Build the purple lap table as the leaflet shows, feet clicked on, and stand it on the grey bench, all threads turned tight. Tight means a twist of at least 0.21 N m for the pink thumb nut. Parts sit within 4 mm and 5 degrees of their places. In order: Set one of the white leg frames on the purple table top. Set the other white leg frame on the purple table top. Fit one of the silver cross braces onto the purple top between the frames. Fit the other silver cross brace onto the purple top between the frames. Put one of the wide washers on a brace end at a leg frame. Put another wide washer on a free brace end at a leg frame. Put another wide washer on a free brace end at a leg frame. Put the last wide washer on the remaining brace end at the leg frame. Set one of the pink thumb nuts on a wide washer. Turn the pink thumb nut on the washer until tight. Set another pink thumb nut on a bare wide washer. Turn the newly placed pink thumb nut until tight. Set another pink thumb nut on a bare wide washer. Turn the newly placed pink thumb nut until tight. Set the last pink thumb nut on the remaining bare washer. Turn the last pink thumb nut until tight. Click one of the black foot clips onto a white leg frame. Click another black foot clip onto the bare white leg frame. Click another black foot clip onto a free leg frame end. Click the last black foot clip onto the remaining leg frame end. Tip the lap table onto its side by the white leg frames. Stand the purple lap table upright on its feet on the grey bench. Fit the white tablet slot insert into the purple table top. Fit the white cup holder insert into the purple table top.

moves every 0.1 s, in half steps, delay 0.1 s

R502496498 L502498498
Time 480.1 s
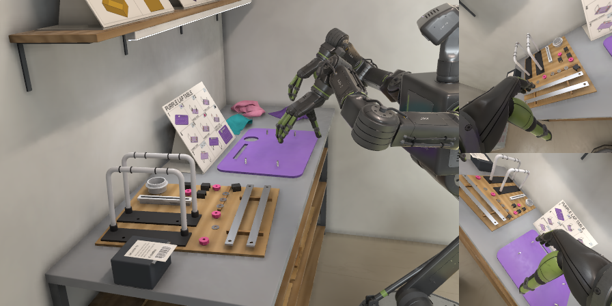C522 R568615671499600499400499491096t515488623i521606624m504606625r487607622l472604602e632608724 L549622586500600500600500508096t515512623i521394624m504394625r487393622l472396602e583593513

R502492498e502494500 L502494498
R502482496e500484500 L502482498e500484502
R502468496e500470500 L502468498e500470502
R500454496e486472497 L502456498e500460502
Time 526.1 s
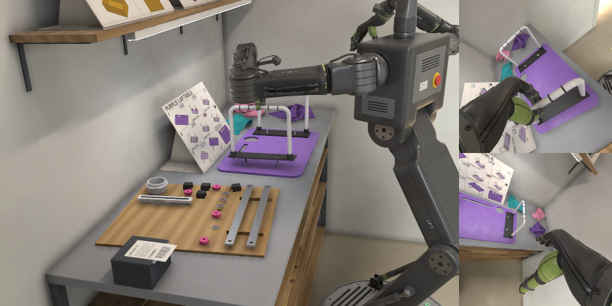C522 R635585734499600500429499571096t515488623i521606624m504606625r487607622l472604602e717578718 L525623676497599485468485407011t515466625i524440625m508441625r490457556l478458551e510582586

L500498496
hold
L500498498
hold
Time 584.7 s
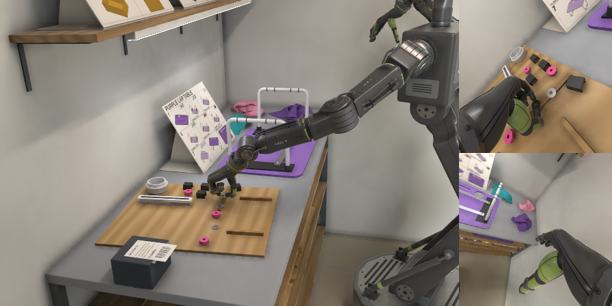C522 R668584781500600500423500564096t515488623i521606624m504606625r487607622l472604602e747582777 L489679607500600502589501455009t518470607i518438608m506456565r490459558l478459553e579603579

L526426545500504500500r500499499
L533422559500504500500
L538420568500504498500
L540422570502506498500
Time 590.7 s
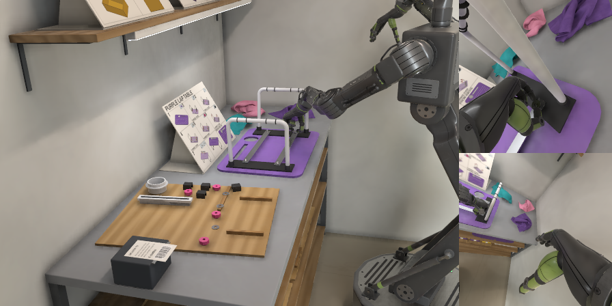C522 R668584782500600500423500564096t515488623i521606624m504606625r487607622l472604602e746582778 L569681762501600501567500426009t518470607i518437608m506455565r490458557l478459552e590622666

L500498498
hold
hold
hold
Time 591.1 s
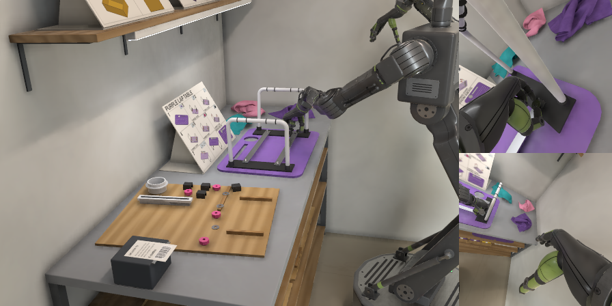C522 R668584782500600500423500564096t515488623i521606624m504606625r487607622l472604602e746582778 L569681762501600501567500426009t518470607i518437608m506455565r490458557l478459552e590622666

L498498498
hold
L498500498
L500502498
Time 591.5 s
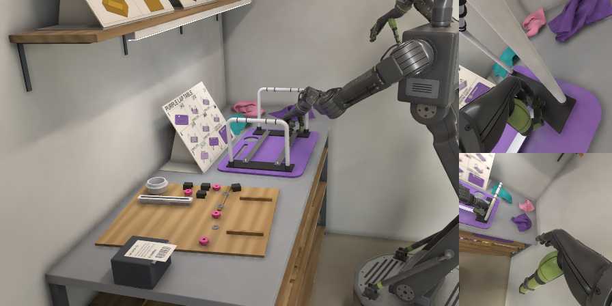C522 R668584782500600500423500564096t515488623i521606624m504606625r487607622l472604602e746582778 L568681762501600501567500426009t518470607i518437608m506455565r490458557l478459552e590622666

L500504498
L500506496
L500504496
hold
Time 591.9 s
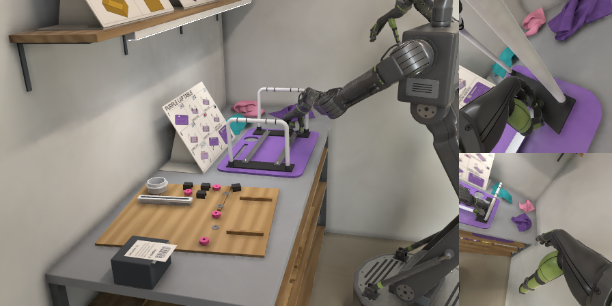C522 R668584782500600500423500564096t515488623i521606624m504606625r487607622l472604602e746582778 L569682762501600501567500426009t518470607i518438608m506455565r490458557l478459552e591622667

hold
hold
Lt499499500i500503499
Lt500501500i500501500
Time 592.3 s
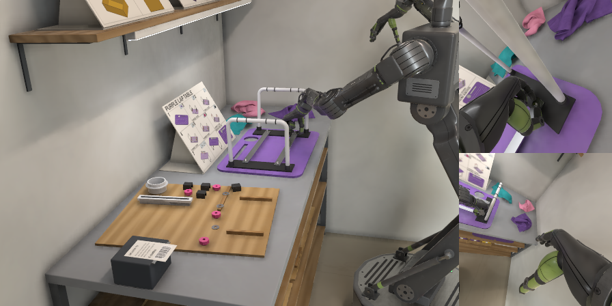C522 R668584782500600500423500564096t515488623i521606624m504606625r487607622l472604602e746582778 L569683762501600501567500426009t518470607i518438608m506455565r490458557l478459552e591622667

Lt500502500i500498500
Lt500504500i500495500
Lt499506501i499492500m500501502r500500502l500500502
Lt499504500m500501505l500501504
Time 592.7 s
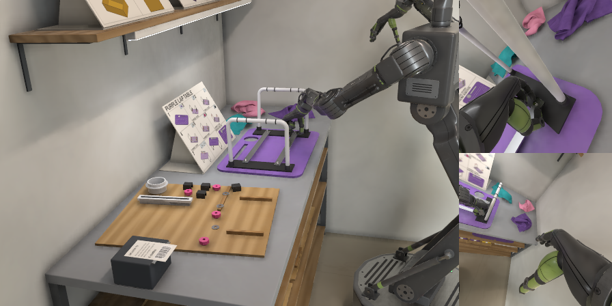C522 R668584782500600500423500564096t515488623i521606624m504606625r487607622l472604602e746582778 L568683762501600501567500426013t518473607i518435608m506455565r490458557l478459552e591622667

Lt499502499m500500506r500501506
Lm500500506l501503504
L500488498m500500505r500500503l501501503
L500470498r500500502l501501503
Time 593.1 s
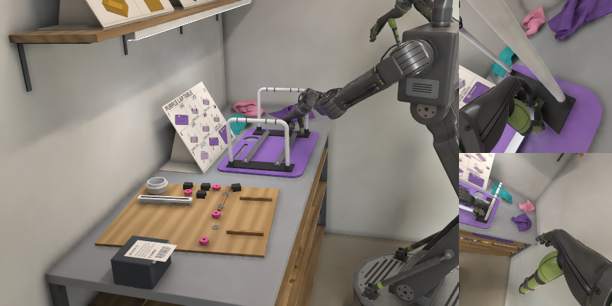C522 R668584782500600500423500564096t515488623i521606624m504606625r487607622l472604602e746582778 L568682762501600501567500426018t517476606i517430608m506456572r490459563l478461557e591622666

L497452490r500500502
L492442475500498500500
L482438456500494500500e460488460
L472434437500490500500r500501501
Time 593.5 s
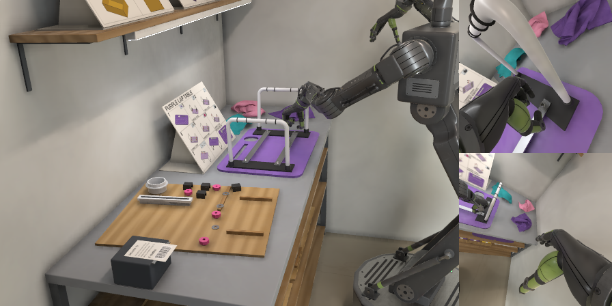C522 R668584782500600500423500564096t515488623i521606624m504606625r487607622l472604602e746583778 L567672759501600501568500427018t517476606i517430608m506456574r490459565l479461559e584620660

L465436422500488500500
L462438416500488498500
L460440414500488498500
L458442412500488500500
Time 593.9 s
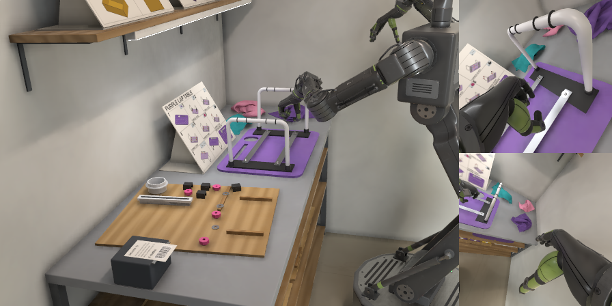C522 R668584782500600500423500564096t515488623i521606624m504606625r487607622l472604602e746583778 L559658742501600502574501433018t517476606i517430608m506456574r490460566l479461559e575618645

L458444412498488500500e468478431
L458446412498486498500e470472433
L456446412500486498500
L456448410500486500500
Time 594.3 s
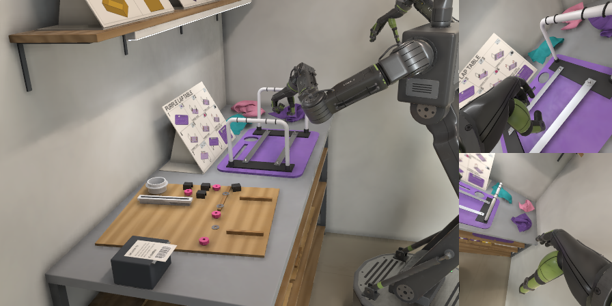C522 R668584782500600500423500564096t515488623i521606624m504606625r487607622l472604602e746583777 L550646723500600502580501441018t517476606i517430608m506456574r490460566l479461559e569613629

L456452408500486500500
L456454408500486500500
L456456408498488500500
L456460408498486498500
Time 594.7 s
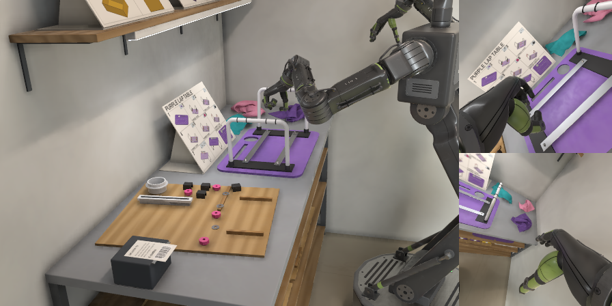C522 R668584782500600500423500564096t515488623i521606624m504606625r487607622l472604602e747583777 L540636703500600502586501449018t517476606i517430608m506456574r490460566l479461559e567608613

L455466405500486498500
L455470403500486500500e507466424
L453476403500486500500e511464425
L453486401500484500500e517468427
